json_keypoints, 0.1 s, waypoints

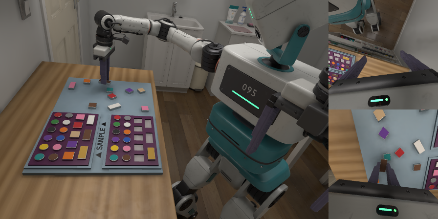R 365 -549 63, 0 -1 -100, 66 75 -1, 23. L 320 220 264, 0 0 -100, 0 100 0, 128. Base. Camera 690 287 562, -53 -62 -58, -82 55 15
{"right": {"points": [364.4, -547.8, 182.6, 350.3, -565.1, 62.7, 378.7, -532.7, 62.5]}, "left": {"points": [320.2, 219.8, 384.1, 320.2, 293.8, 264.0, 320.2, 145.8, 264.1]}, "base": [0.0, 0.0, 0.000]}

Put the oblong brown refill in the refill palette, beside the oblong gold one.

{"right": {"points": [361.4, -483.2, 185.8, 347.4, -493.3, 65.8, 375.7, -472.6, 65.9]}, "left": {"points": [320.4, 219.4, 384.2, 320.4, 293.3, 264.2, 320.4, 145.3, 264.3]}, "base": [-0.4, 0.0, 0.000]}
